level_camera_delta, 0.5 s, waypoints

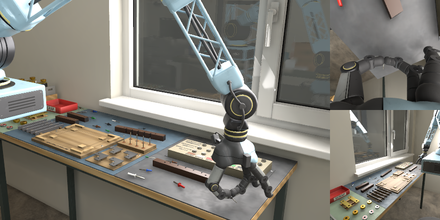R 194 487 852, 2 100 5, 92 -3 38, 0, tips 0 -13 157, 30 107 170, 0 7 159, -30 107 170. Camera 509, 1 27 96, 100 -2 0

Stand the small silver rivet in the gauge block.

R508477539508549478500t500503499i500494504m500496498r500493504
